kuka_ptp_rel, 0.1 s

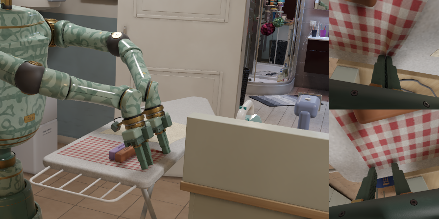R joints 86 9 -98 57 89 -74 77, 649 -73 898, 36 -1 -93, 2 100 0, 28. L joints 97 5 -124 56 105 -57 71, 653 76 895, 38 0 -93, 2 100 1, 2. Torso joints 345. Base. Camera 1179 -1302 1438, -35 90 -26, 92 38 6

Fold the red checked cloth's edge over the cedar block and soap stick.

R: PTP_REL {A1 -0.05, A2 -0.12, A3 0.03, A4 -0.27, A5 0.01, A6 0.06, A7 -0.17}
L: GRIP(0.0)
